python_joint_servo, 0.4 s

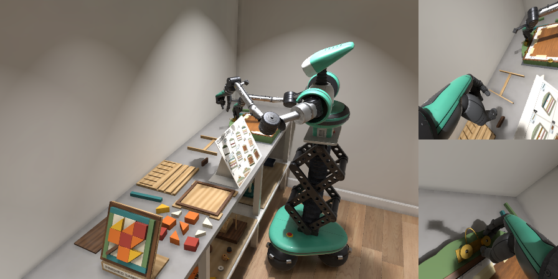R joints 54 24 -40 60 10 -81 70, 652 -310 74, -1 0 -100, 64 -77 -1, 24, tips 14 27 125, 24 66 126, 6 66 125, -10 42 56, -22 41 51. L joints 77 58 -48 98 84 -81 1, 532 237 350, 0 0 -100, -82 57 0, 20, tips 15 -22 124, 15 -71 125, 6 -43 74, -10 -41 66, -21 -39 60. Torso joints 303. Base. Camera -193 2071 1089, 37 -82 -43, -91 -41 0
right.servo_j([0.950, 0.416, -0.702, 1.047, 0.171, -1.416, 1.217])
right.gripper.move(0.024)
right.move_thumb(0.014, 0.027, 0.125)
right.move_index(0.024, 0.066, 0.126)
right.move_middle(0.006, 0.066, 0.125)
right.move_ring(-0.010, 0.042, 0.056)
right.move_little(-0.022, 0.041, 0.051)
left.servo_j([1.350, 1.008, -0.846, 1.716, 1.463, -1.416, 0.022])
left.gripper.move(0.020)
left.move_thumb(0.015, -0.022, 0.124)
left.move_index(0.015, -0.071, 0.125)
left.move_middle(0.006, -0.043, 0.074)
left.move_ring(-0.010, -0.041, 0.066)
left.move_little(-0.021, -0.039, 0.060)
torso.move(0.303)
base.move(0.000, 0.000, 0.000)

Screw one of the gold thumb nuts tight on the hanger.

right.servo_j([0.884, 0.642, -0.693, 1.161, 0.743, -1.003, 0.266])
right.gripper.move(0.027)
right.move_thumb(0.014, 0.025, 0.125)
right.move_index(0.024, 0.067, 0.126)
right.move_middle(0.006, 0.067, 0.125)
right.move_ring(-0.010, 0.040, 0.058)
right.move_little(-0.022, 0.040, 0.054)
left.servo_j([1.352, 1.007, -0.846, 1.715, 1.462, -1.419, 0.022])
left.move_thumb(0.015, -0.023, 0.124)
left.move_index(0.015, -0.072, 0.125)
left.move_middle(0.006, -0.044, 0.074)
left.move_ring(-0.010, -0.041, 0.065)
